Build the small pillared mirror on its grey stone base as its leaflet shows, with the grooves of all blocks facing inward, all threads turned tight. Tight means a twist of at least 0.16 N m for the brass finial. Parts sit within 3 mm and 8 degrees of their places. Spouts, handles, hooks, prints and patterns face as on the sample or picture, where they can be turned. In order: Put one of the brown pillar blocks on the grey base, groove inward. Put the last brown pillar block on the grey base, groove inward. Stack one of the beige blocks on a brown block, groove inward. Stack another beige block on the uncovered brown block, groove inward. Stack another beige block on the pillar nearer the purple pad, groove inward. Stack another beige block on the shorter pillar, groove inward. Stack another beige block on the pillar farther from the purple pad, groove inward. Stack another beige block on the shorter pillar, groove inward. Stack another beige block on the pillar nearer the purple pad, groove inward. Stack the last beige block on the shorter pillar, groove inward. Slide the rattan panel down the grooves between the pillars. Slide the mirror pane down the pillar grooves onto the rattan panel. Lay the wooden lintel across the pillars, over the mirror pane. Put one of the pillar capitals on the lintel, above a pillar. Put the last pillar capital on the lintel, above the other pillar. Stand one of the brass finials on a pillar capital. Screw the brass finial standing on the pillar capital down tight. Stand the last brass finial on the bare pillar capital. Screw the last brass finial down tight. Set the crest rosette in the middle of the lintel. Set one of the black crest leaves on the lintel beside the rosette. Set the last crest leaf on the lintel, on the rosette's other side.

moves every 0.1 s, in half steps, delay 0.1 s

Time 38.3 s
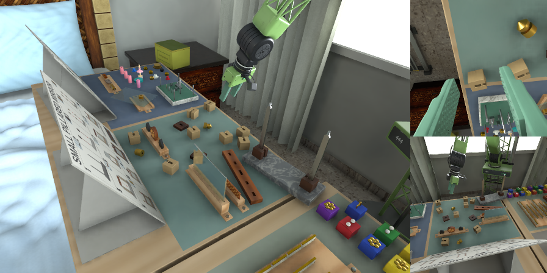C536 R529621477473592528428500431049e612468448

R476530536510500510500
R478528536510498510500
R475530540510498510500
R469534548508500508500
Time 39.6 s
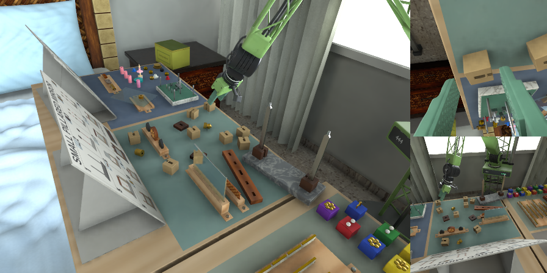C536 R519633493464586537428500430049e601481457

R490530512
R488534514
R486532514
R488526512
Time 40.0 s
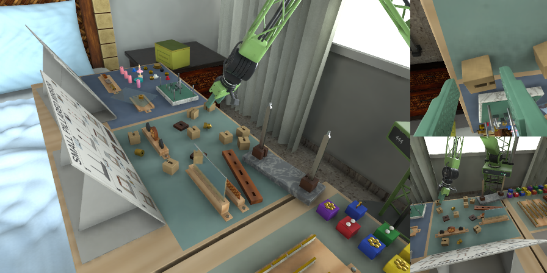C536 R517640496464586537428500430049e596486460

R490520508
R492514506
R498508502
hold
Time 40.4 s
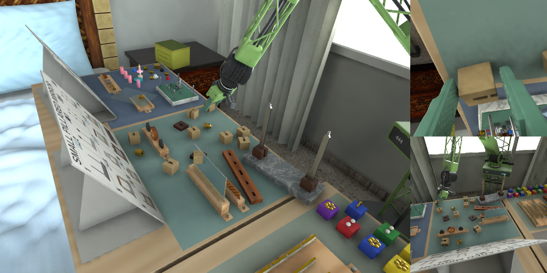C536 R515644498464586537428500430049e594489461

R500500500
hold
R500500500500500500460
R500500500500500500460
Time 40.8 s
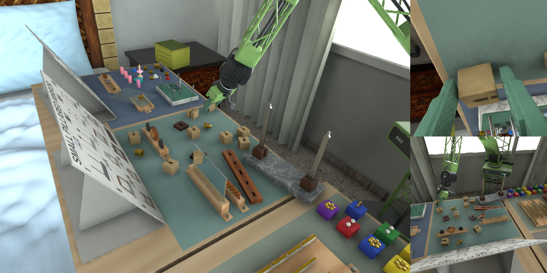C536 R515644498464586537428500430048e594489461

R500500500500500500460
R500500500500500500460
hold
hold
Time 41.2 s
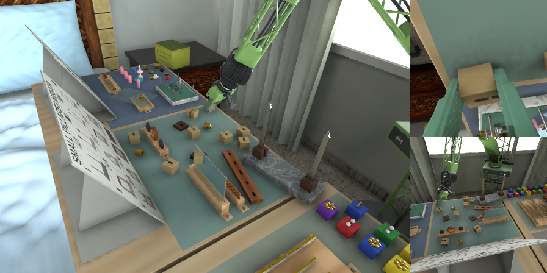C536 R515644498464586537428500430035e594489461

hold
hold
R500488500
R500472500
